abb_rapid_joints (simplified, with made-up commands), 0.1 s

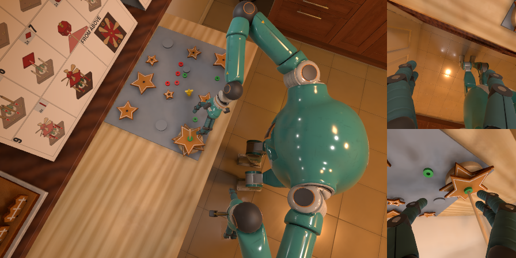R joints 122 70 -90 137 61 -62 0, 466 -70 107, 51 29 -81, -30 94 14, 95, tips 0 -56 145, 12 56 146, -12 55 147. L joints 79 93 -11 130 -57 114 -22, 325 296 229, 1 1 -100, 0 -100 -1, 126, tips 0 75 145, 12 -74 147, -12 -74 147. Torso joints 397. Base. Camera 468 273 1058, 1 -31 -95, -100 -10 2
T_ROB_R: MoveAbsJ [121.8,69.8,-89.8,137.4,61.3,-62.2,0.5], v10, fine, tool0;
T_ROB_R: g_MoveTo 94.9;
T_ROB_R: Set_thumb [0.0,-56.4,145.4];
T_ROB_R: Set_index [11.5,56.0,146.5];
T_ROB_R: Set_middle [-11.5,55.3,146.6];
T_ROB_L: MoveAbsJ [78.9,93.3,-11.5,129.9,-57.5,114.1,-22.0], v10, fine, tool0;
T_ROB_L: g_MoveTo 126.1;
T_ROB_L: Set_thumb [0.0,75.1,145.4];
T_ROB_L: Set_index [11.5,-74.0,146.6];
T_ROB_L: Set_middle [-11.5,-74.0,146.6];
Set_torso [397.0];
Set_base [0.0,0.0,0.0];

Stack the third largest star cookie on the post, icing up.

T_ROB_R: MoveAbsJ [120.0,78.4,-90.6,136.2,62.9,-58.5,-8.1], v400, fine, tool0;
T_ROB_R: g_MoveTo 97.4;
T_ROB_R: Set_thumb [0.0,-58.4,145.4];
T_ROB_R: Set_index [11.5,56.6,146.0];
T_ROB_R: Set_middle [-11.5,56.6,146.6];
T_ROB_L: MoveAbsJ [79.0,93.2,-11.5,129.9,-57.5,114.2,-22.0], v10, fine, tool0;
Set_base [-0.1,0.0,0.0];
